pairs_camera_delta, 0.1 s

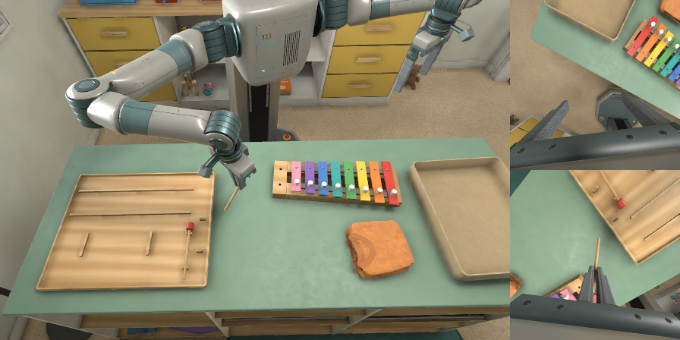R -45 40 872, 10 49 86, -69 -59 42, 7. L 516 -300 970, 1 57 82, -79 51 -34, 128. Base. Camera 1658, -1 -57 -82

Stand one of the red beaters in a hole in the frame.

R: position x=+24 y=-17 z=+0 rotation rx=+5.7 ry=+10.4 rz=+3.1 grip=-7 | L: position x=+0 y=+0 z=+0 rotation rx=+0.0 ry=-0.1 rz=+0.0 | base forward=+0 left=+0 turn_left=+0.0
